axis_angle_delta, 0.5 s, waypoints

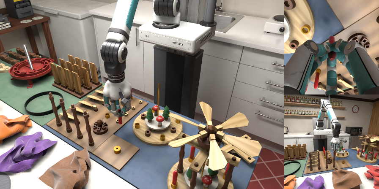R 637 133 948, 0 0 -100, 1 -100 0, 8, tips 0 -10 146, 10 -3 147, 7 10 146, -7 10 146, -11 -4 146. Base. Camera 1142 616 1509, -66 -49 -57, -58 81 -2

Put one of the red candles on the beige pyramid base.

position: -2.8 13.0 0.9; rotation: 0.00 0.00 1.00 22.7; gripper: 2.1; thumb: 0.0 2.4 -1.8; index: -3.2 1.0 -2.7; middle: -1.9 -2.7 -2.6; ring: 2.0 -2.8 -2.7; little: 3.1 1.0 -2.6
